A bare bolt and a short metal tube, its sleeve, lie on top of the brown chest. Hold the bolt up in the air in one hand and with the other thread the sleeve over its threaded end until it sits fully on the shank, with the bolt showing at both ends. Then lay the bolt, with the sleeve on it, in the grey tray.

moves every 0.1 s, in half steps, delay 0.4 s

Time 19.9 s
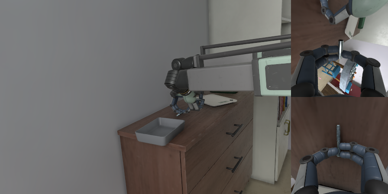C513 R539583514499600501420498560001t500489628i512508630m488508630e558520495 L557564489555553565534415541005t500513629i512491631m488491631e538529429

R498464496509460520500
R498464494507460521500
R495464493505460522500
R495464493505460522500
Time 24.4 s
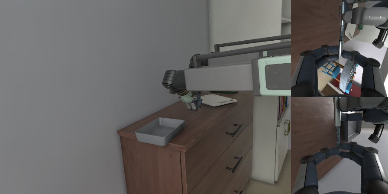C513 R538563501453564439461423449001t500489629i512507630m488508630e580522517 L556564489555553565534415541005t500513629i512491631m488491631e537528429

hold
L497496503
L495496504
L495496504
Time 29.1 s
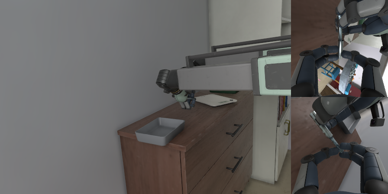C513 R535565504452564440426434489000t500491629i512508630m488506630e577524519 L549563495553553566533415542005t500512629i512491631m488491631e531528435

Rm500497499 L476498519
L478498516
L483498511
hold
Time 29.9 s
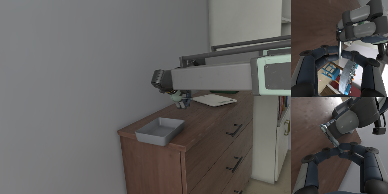C513 R535565504452564440426434488000t500492628i512508630m488504629e577524519 L544563499554553566533415542005t500512629i512491631m488491631e526528439

R502500499t500499500i500499500m500499500 L500498500
Rt500498500i500502500m500502500 L500500500504500505500
R502498499t500496500i500504500m500505500 L501500497507500510500
R505490507t500490500i500511500m500514500 L499496483500502515500
R514480518t500488501i500512500m500515501 L495492463489504520500
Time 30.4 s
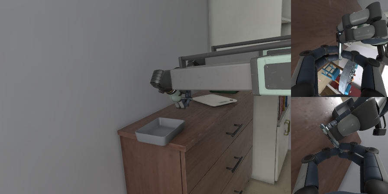C513 R535565504452564440426434488000t500492629i512509630m488504630e577524519 L544563499553553566533415542005t500512629i512490631m488491631e526529439

R531468532t500492501i500507500m500510501 L479488440475506524500
R545462540t500497500i500502500 L462488421469506529500
R559462542i500499500m500501500 L445492412465506530500
R567466539 L438496411466508532500
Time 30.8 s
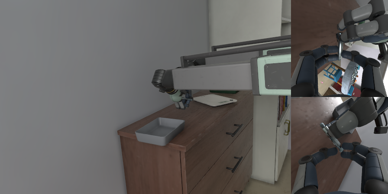C513 R536564505452564440426434488017t500483629i512518630m488515630e578523520 L544564497550557565540418541005t500512629i512490631m488491631e528527437

R566472533 L433502413466508532500
R558476525 L430504417466508532500
R545482518 L429508419466508532500
R533488510 L428512422467508534500
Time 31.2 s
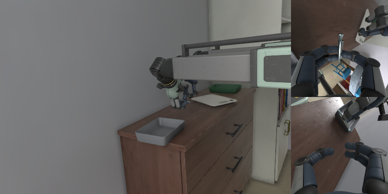C513 R545558512452564440426434488023t500479629i512519630m488519630e585518527 L536563483541576551554435554005t500512629i512490631m488491631e526516432

R519492505 L427520425467508534500
L428526428467506536500
L437532440469506535500
L450536449469506535500
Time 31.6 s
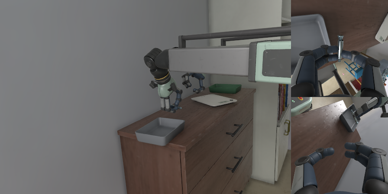C513 R553555516452564440426434488023t500479629i512519630m488519630e593516530 L523565469527591533567458561005t500512629i512490631m488491631e523510429

L469538468472506531500
L481532482479506526500
L492520492487504516500
hold
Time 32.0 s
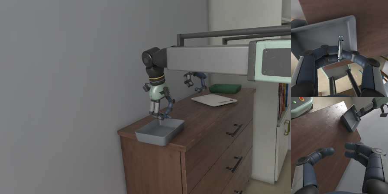C513 R554555516452564440426434488023t500479629i512519630m488519630e594515530 L512570457509599514575484564005t500512629i512491631m488491631e523511429

L499502498497500503500
R500498500
L502498499
hold
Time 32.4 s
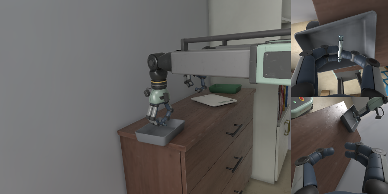C513 R554555516452564440426434488023t500479629i512519630m488519630e594515530 L509575455497600505578499563005t500512629i512491631m488491631e526514432

Lt500493495i500505498m500506496
R499498498 L499500498
L498506496
L496516495499500498500
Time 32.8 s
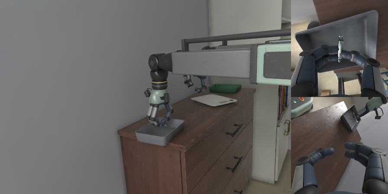C513 R554555517452564440426434488023t500479629i512519630m488519630e594516530 L509575455496600504578500563005t500512629i512491631m488491631e527514432

L498528494
L498534494497500497500
L498536496
L497530499
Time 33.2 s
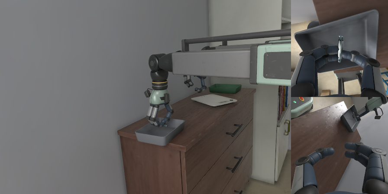C513 R554555516452564440426434488023t500479629i512519630m488519630e594516530 L509576454497600504578500563005t500512629i512491631m488491631e527515432

L499524498499500498500
L500516500
L500510500499500498500
L500506500
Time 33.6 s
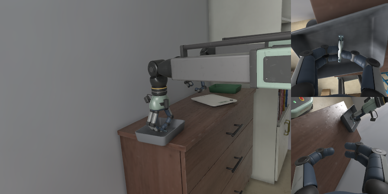C513 R554555516452564440426434488023t500479629i512519630m488519630e594516530 L509582454498600502578500563005t500512629i512491631m488491631e526520433

hold
hold
Lt500495497i500503499m500504498
Lt500499500i500501500m500501500
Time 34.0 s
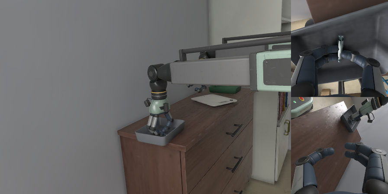C513 R554555516452564440426434488023t500479629i512519630m488519630e594516530 L509585454499600502578500563005t500512629i512491631m488491631e525522433

L499498498t500502500i500498500m500499500
L499496498t500504500i500496500m500496500
L499488498t500507501i500492500m500492500
L501474497t500507500i500492500m500492500
L502450499t500503500i500495500m500495500
L500430500502500499500
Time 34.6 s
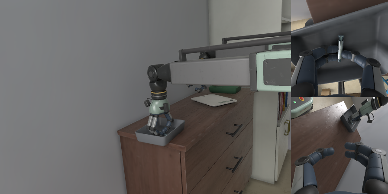C513 R554555516452564440426434488023t500479629i512519630m488519630e594516530 L509585454499600502578500563008t500514629i512489631m488489631e525522433

L499428498509500496500
L497436493518500492500
L496436484529500487500
L491426478536500487500
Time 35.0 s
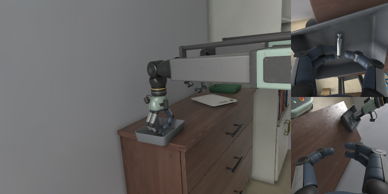C513 R554555516452564440426434488023t500479629i512519630m488519630e594516530 L509578454499600502578500563021t500520629i512482631m488482631e525517433

L487420469539500485500
L484420463541500485500
L485430461541500483500
L486440462541500483500
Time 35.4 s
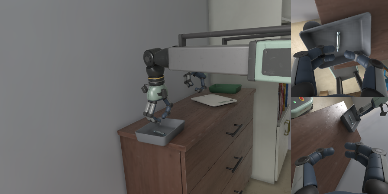C513 R554555516452564440426434488023t500479629i512519630m488519630e594516530 L508567452505599516577487562021t500519629i512482631m488482631e522508424

L489456470535500485500
L490468476529500487500
L494480485518502492500
hold
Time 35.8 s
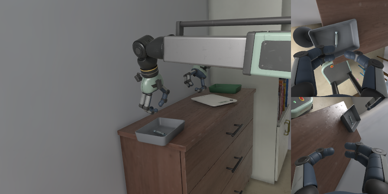C513 R554555516452564440426434488023t500479629i512519630m488519630e594516530 L506554447513591539575465556021t500519629i512482631m488482631e517501407

hold
hold
L500500500
hold
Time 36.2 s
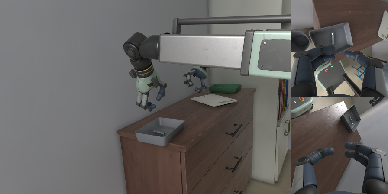C513 R554555516452564440426434488023t500479629i512519630m488519630e594516530 L505550444518584550573454550021t500519629i512482631m488482631e514501398

L500500500
L500500500
hold
hold
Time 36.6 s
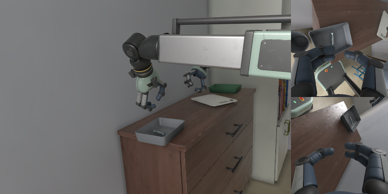C513 R554555516452564440426434488023t500479629i512519630m488519630e594516530 L505550444519584550573454550021t500519629i512482631m488482631e513501398

hold
hold
hold
hold
